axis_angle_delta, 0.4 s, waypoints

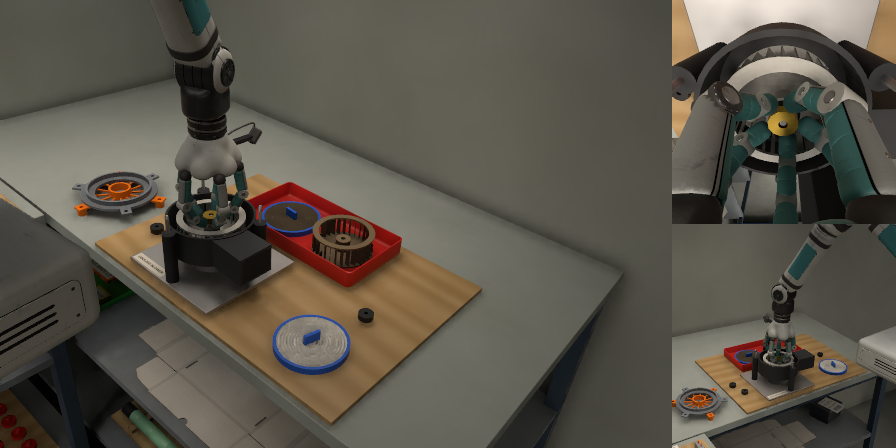R 541 151 113, 0 0 -100, -87 -50 0, 27, tips 0 -22 145, 18 -12 145, 14 15 145, -9 20 145, -22 -3 146. Base. Camera -58 -485 652, 71 46 -53, 58 -81 7

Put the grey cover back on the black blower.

position: 0.0 0.0 3.0; rotation: -0.03 -0.44 0.90 0.6; gripper: 6.3; thumb: 0.0 -1.9 0.2; index: 2.1 -0.1 0.2; middle: 1.0 1.8 0.2; ring: -1.4 1.3 0.2; little: -1.7 -0.9 0.1
base: 0.0 0.0 0.0
